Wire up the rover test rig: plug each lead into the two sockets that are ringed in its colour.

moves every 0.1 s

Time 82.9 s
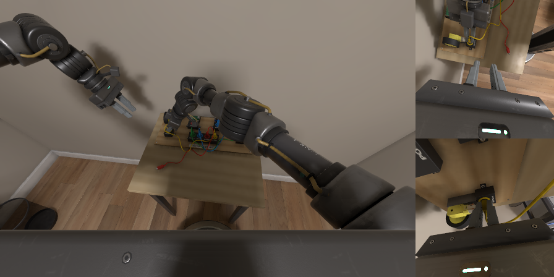C554 R447643371449586507488500401011e517569320 L422602357546589495488500401025e364535305 E500554

hold
R501514499
R501508499
R501501499499500498510e511501505
R501500499499500498506e509498504
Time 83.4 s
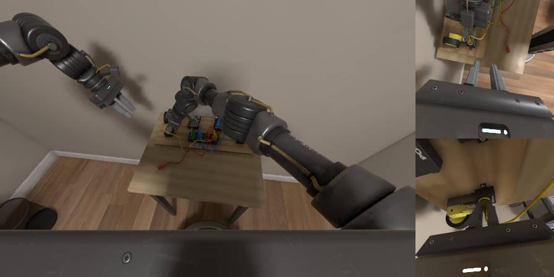C554 R447642370450586506488500401011e520569320 L422602357546589495488500401025e364534305 E500554

Re502497500
hold
R501498501
R503493500
R508485499
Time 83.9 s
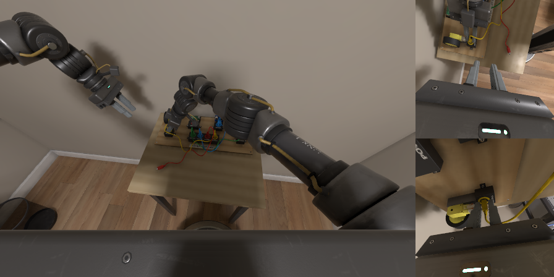C554 R448642370451587506488500401017e521568320 L422602357546588494488500401025e365534304 E500554

R516470498
R522457495501498501500
R524448492506488501500
R522444489511475502500
R518444485517462503500
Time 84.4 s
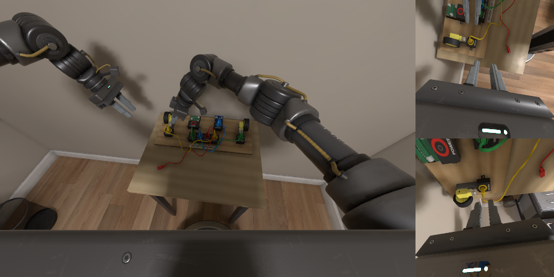C554 R457621367449586505503508400017e541563328 L422602357546589494488500401025e364534304 E500554

R514449481521453504507e534465509
R511456476525448506500e534466507
R508461471527446508500
R504471465528446509500
R500481462528448511500
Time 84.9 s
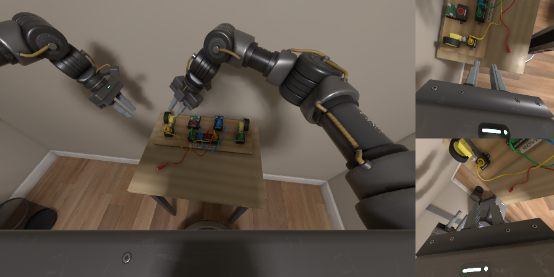C554 R462600355441580494570548447024e557550332 L422602357546588494488500401025e364534304 E500554

R496495460530449512500
R493508462530450514500
R492519466531451515500
R491526471532452517500
R491532475533453519500
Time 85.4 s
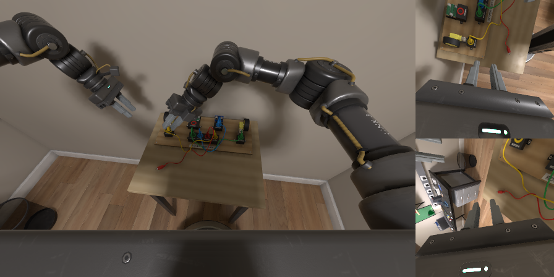C554 R459604337434572480560567544024e564554332 L422602357546588494488500401025e364534304 E500554

R491535479533455520500
R491539481535456522500
R490542484535458523500
R491547485535460523500
R491548488532465522500
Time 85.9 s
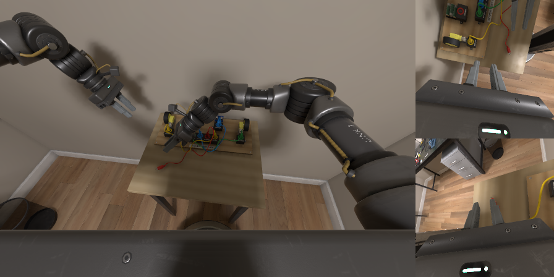C554 R454624328428562468485531594024e562566330 L422602357546589494488500401025e364534304 E500554

R493546491525473518500
R494541493517482513500
R496530496509491506500
R497519498
R499509500
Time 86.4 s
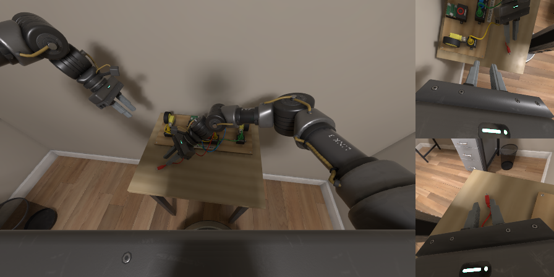C554 R451642325427558463455500589024e557575327 L422602357546589494488500401025e365534304 E500554

hold
hold
hold
hold
R493502498500501501500
R486506496500502501500
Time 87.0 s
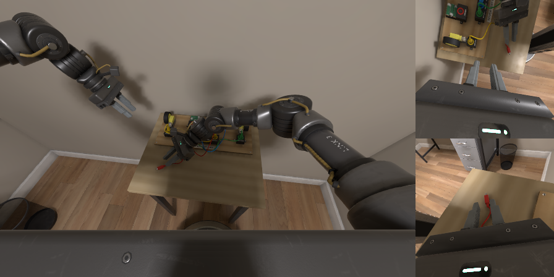C554 R449643324426557464456500590024e556576327 L422602357546589494488500401025e364534304 E500554

R480513493
R480518493500502500500
R485518494
R493512497
R498506499
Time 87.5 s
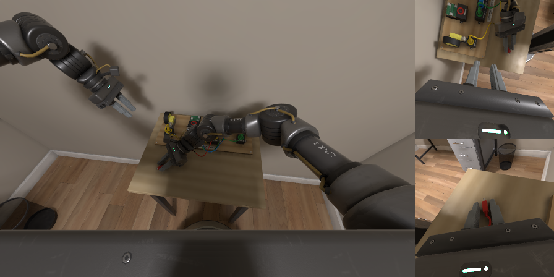C554 R443651322426557465458500591024e549582324 L422602357546588494488500401025e365534304 E500554

hold
hold
R500500500500500500476
hold
hold
hold
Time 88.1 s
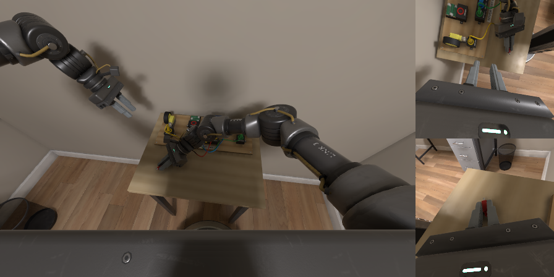C554 R442651322425557465458500591011e548583324 L422602357546588494488500401025e365534304 E500554

hold
R500500500
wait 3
R502493501
R505485503
R509470508
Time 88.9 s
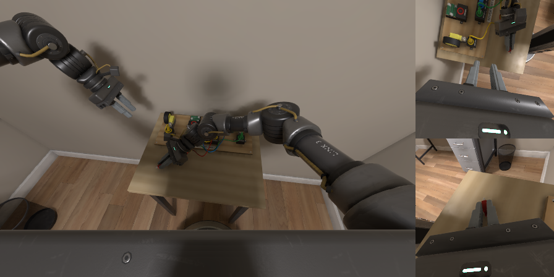C554 R444647323426557465458500591011e550581325 L422602357546588494488500401025e365534304 E500554

R514458512
R517449518496504497500
R519448522490510493500
R519451525480522487500
R519457525472532483500
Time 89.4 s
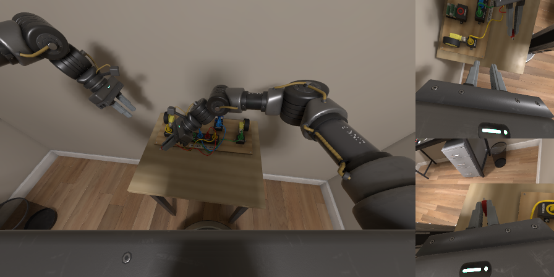C554 R452623333426560470479521595011e560566330 L422602357546588494488500401025e365534304 E500554

R519463525466538481500
R519468526465541481500
R518473527465543482500
R517477526465544483500
R518482527466544485500
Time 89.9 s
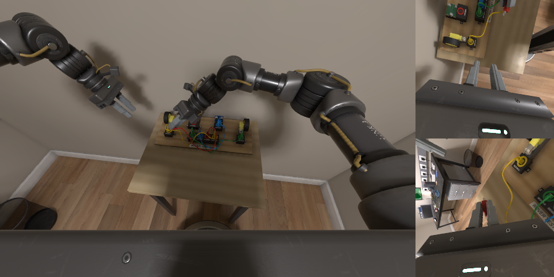C554 R462609346429569484552566555011e567560331 L422602357546588494488500401025e364534304 E500554

R519486528467545487500e505491501
R520492530467546489500e506493500
R519497531468547491500e503499500
R519504531469548492500
R518510531469549493500
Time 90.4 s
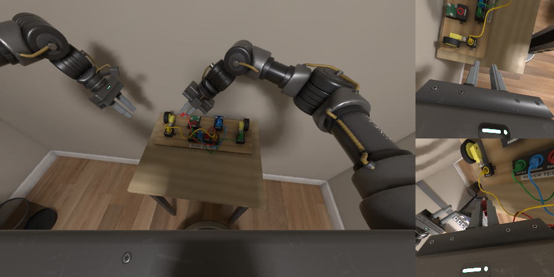C554 R471607361435576499570560462011e569558331 L422602357546589494488500401025e364534304 E500554

R517516530470549496500
R515521529471549498500
R513527527472550499500
R512532526473551500500
R509538523475549502500
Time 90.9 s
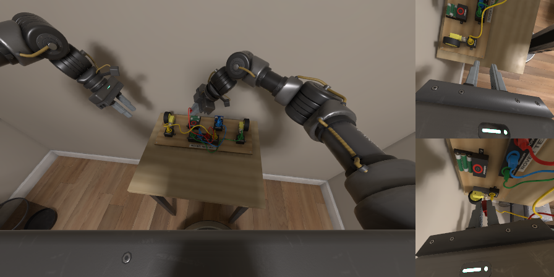C554 R478620375442581514508522403011e567567329 L422602357546589494488500401025e364534304 E500554

R506542522477546503500
R502542517483536503500
R499538513489524502500
R497528508495512502500
R497517504
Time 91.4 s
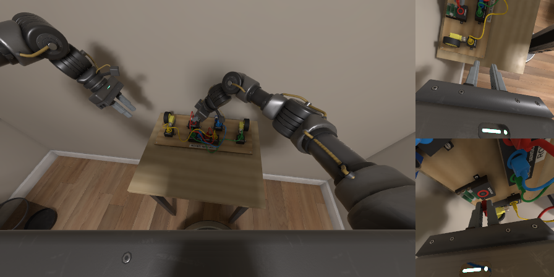C554 R479637382447582521462499407011e561579326 L422602357546589494488500401025e365534304 E500554

R498507501
R499503500
hold
hold
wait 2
R500501499
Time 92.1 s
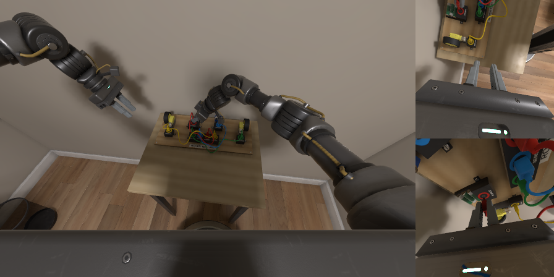C554 R478639382447582521462499407011e560580326 L422602357546588494488500401025e365534304 E500554

R500503500501500499500
R500505500
R499506500
R499506500
R500506500
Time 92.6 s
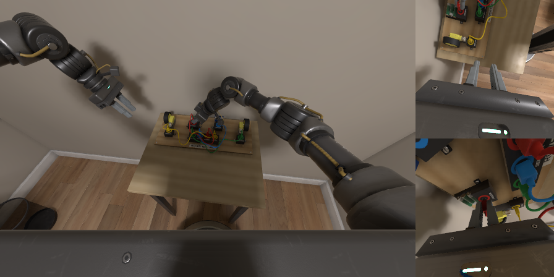C554 R478641383447582522463501407011e559581326 L422602357546589494488500401025e364534304 E500554

R500507500
R500509500
R500510500
R500511500
R500511500
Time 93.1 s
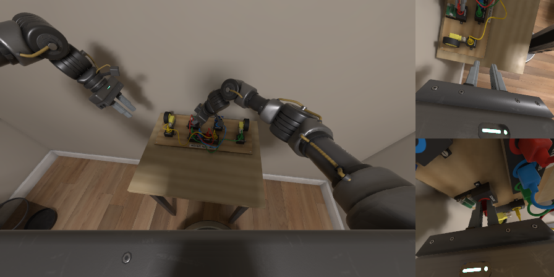C554 R478643383447582522463501407011e559582326 L422602357546589495488500401025e364535305 E500554

R500513500
R500515500
hold
hold
R500507500
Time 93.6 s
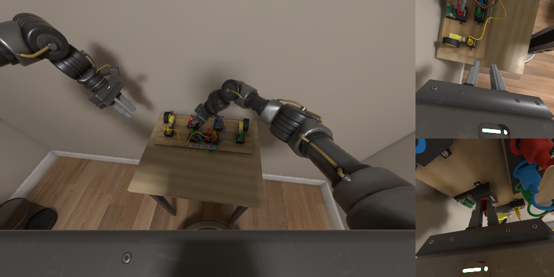C554 R478643384446581523463501407011e559583326 L422602357546589495488500401025e364535305 E500554

R500501500498500498510
R500500500498500499506
hold
R500499499
R501497499
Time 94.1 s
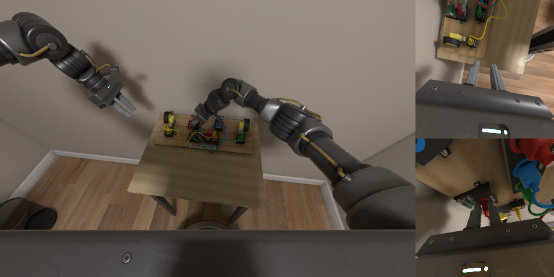C554 R478643383447582521463500407017e559582325 L422602357546588494488500401025e364534304 E500554

R504494498
R509487497
R517475493
R526464489e534487503
R534456485
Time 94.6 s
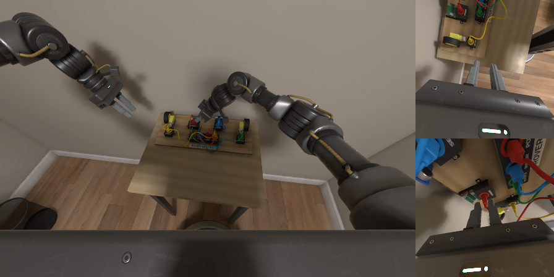C554 R484634380447582521462500407017e568579326 L422602357546588494488500401025e365534304 E500554

R539454483500500499500
R544457480499499499500e548473499
R547461477498499498533e553461497
R551467473496498498500e555456493
R553472470495498498500e555458487 L500500499500500501500
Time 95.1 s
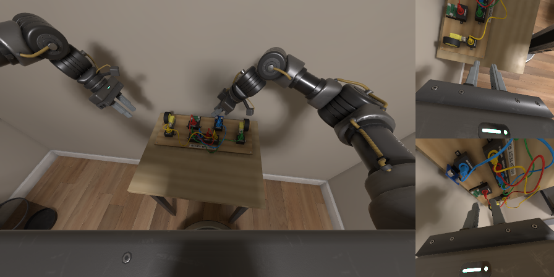C554 R506613370449583520463500407034e592565325 L422602357546588494488500401025e365535304 E500554

R556477468495498498500e554463482 L500500499
R556482468495497497500e550467478
R558485467495497497500e550472472
R557488467495498497500e547476470
R556491467495498498500e544482466 L500500500e500500500
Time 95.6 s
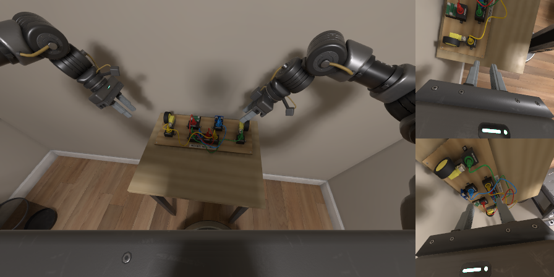C554 R534604354452587512466494406050e618550312 L422602357546589494488500401025e365534304 E500554

R554494468495498498500
R548496471496498498500
R539497477e528492470
R526498484498499499500e519489479
R516499490e511490486
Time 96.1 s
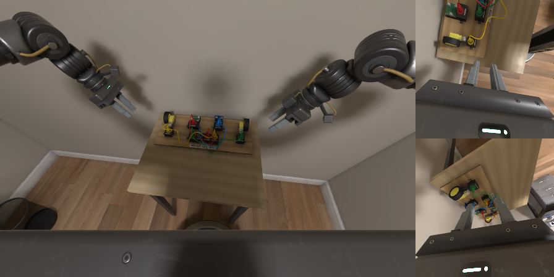C554 R555602341454588507468491406050e634544297 L422602357546589494488500401025e364534304 E500554

R507499495e505496494
R503500499
hold
hold
hold
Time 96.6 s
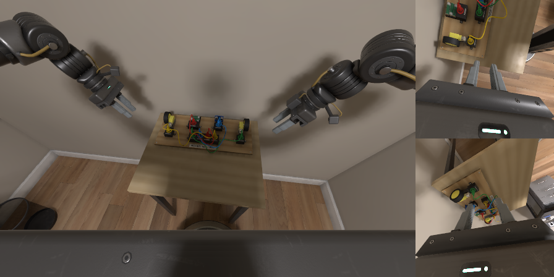C554 R557602340454589506468490406050e635543295 L422602357546589494488500401025e365534304 E500554

hold
hold
hold
hold
hold
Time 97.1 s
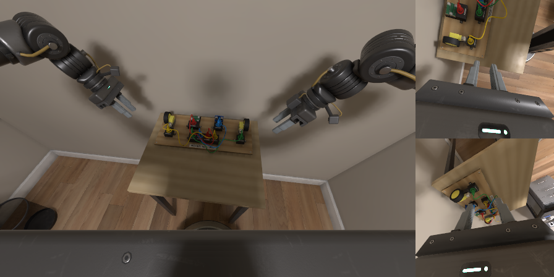C554 R557602340454589506468490406050e635543296 L422602357546589494488500401025e365534304 E500554

hold
hold
hold
hold
hold
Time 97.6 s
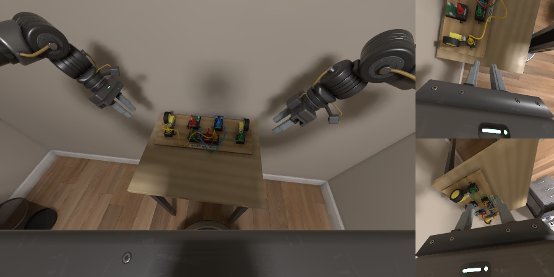C554 R557602340454589506468490406050e635543296 L422602357546589494488500401025e365534304 E500554

done
